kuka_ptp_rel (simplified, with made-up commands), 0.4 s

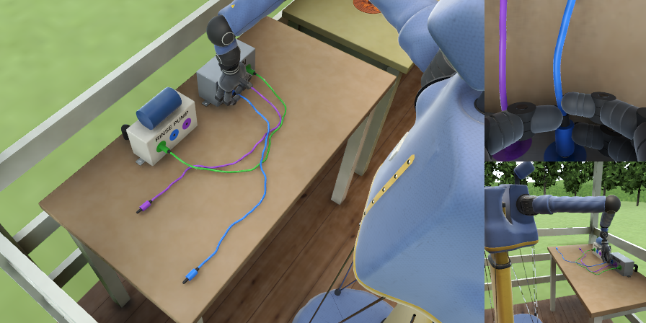R joints 99 50 -124 104 -74 -12 75, 710 -460 53, 2 -27 -96, 37 90 -24, 3, tips 0 -14 159, 15 6 160, -15 17 159. Torso joints 877. Base. Camera 242 642 1274, 22 -55 -81, -93 -37 0

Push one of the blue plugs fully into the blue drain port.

PTP_REL {A1 -0.14, A2 -0.51, A3 -0.30, A4 -1.36, A5 0.60, A6 0.39, A7 -0.84}
GRIP(0.0)
SET_torso({t1 3.4})
